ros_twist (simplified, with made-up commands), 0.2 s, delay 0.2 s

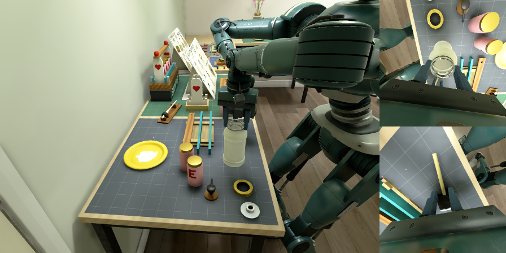R 282 -155 797, 0 1 -100, -79 61 0, 28. L 362 0 929, -2 -2 -100, 86 -52 0, 54. Base. Camera 586 569 1316, -11 -83 -54, -99 16 -5

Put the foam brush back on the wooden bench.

right_twist: {linear: {x: 0.000, y: 0.000, z: 0.000}, angular: {x: 0.00, y: 0.00, z: 0.00}}
right_gripper: {position: 0.028}
left_twist: {linear: {x: 0.001, y: 0.001, z: -0.016}, angular: {x: 0.00, y: 0.00, z: 0.00}}
left_gripper: {position: 0.044}
cmd_vel: {linear: {x: 0.000, y: 0.000}, angular: {z: 0.00}}
